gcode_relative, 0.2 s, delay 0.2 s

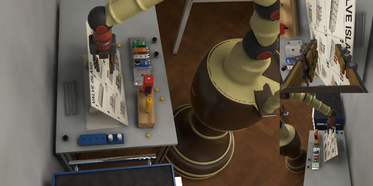R 623 -8 298, 0 -1 -100, 100 1 0, 38. Base. Camera 616 617 1280, -11 -45 -89, -99 10 7

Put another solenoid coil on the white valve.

G91 G1 X34.5 Y33.7 Z0.2
